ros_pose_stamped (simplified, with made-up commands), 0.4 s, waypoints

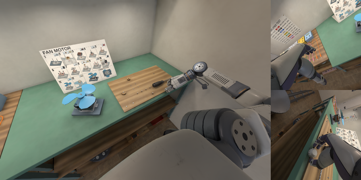R 343 -532 25, 47 -3 -88, 9 100 1, 42, tips 15 19 124, 24 75 125, 6 75 125, -9 40 66, -21 39 60. L 380 400 286, 0 0 -100, -100 0 0, 96, tips 15 12 123, 21 -106 124, 4 -106 125, -13 -107 122, -28 -104 102. Base. Camera 115 -47 511, 55 -40 -73, -59 -81 0
right_pose: {position: {x: 0.3431, y: -0.5315, z: 0.0246}, orientation: {x: 0.042, y: 0.970, z: -0.007, w: 0.241}}
right_gripper: {position: 0.0415}
right_thumb: {thumb_x: 0.0150, thumb_y: 0.0186, thumb_z: 0.1240}
right_index: {index_x: 0.0238, index_y: 0.0754, index_z: 0.1255}
right_middle: {middle_x: 0.0059, middle_y: 0.0748, middle_z: 0.1253}
right_ring: {ring_x: -0.0095, ring_y: 0.0401, ring_z: 0.0662}
right_little: {little_x: -0.0210, little_y: 0.0390, little_z: 0.0601}
left_pose: {position: {x: 0.3804, y: 0.3998, z: 0.2859}, orientation: {x: 0.707, y: -0.707, z: 0.000, w: 0.000}}
left_gripper: {position: 0.0960}
left_thumb: {thumb_x: 0.0151, thumb_y: 0.0120, thumb_z: 0.1231}
left_index: {index_x: 0.0211, index_y: -0.1057, index_z: 0.1242}
left_middle: {middle_x: 0.0040, middle_y: -0.1062, middle_z: 0.1253}
left_ring: {ring_x: -0.0125, ring_y: -0.1069, ring_z: 0.1215}
left_little: {little_x: -0.0281, little_y: -0.1044, little_z: 0.1022}
base: {forward: 0.0000, left: 0.0000, turn_left: 0.000}

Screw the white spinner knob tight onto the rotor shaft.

right_pose: {position: {x: 0.3431, y: -0.5316, z: 0.0196}, orientation: {x: 0.042, y: 0.970, z: -0.008, w: 0.241}}
right_gripper: {position: 0.0421}
right_thumb: {thumb_x: 0.0151, thumb_y: 0.0186, thumb_z: 0.1240}
right_index: {index_x: 0.0237, index_y: 0.0757, index_z: 0.1255}
right_middle: {middle_x: 0.0059, middle_y: 0.0750, middle_z: 0.1254}
right_ring: {ring_x: -0.0097, ring_y: 0.0399, ring_z: 0.0652}
right_little: {little_x: -0.0207, little_y: 0.0389, little_z: 0.0594}
left_pose: {position: {x: 0.3803, y: 0.3999, z: 0.2867}, orientation: {x: 0.707, y: -0.707, z: 0.000, w: 0.000}}
left_thumb: {thumb_x: 0.0176, thumb_y: 0.0105, thumb_z: 0.1236}
left_index: {index_x: 0.0211, index_y: -0.1072, index_z: 0.1237}
